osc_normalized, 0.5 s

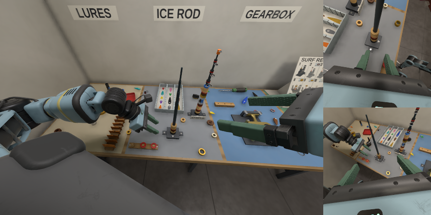R 414 -50 332, 38 68 -63, 87 -49 0, 110. L 439 180 95, 30 -56 -78, -89 -46 -1, 42. Base. Head 26 46. Camera 202 35 504, 63 30 -72, 44 -90 0

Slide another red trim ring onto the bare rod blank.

[0.000, 0.000, 0.000, 0.000, 0.000, 0.000, -0.99, -0.331, 0.029, -0.097, 0.141, 0.055, -0.333, 0.24, 0.000, 0.000, 0.000, 0.000, 0.000]
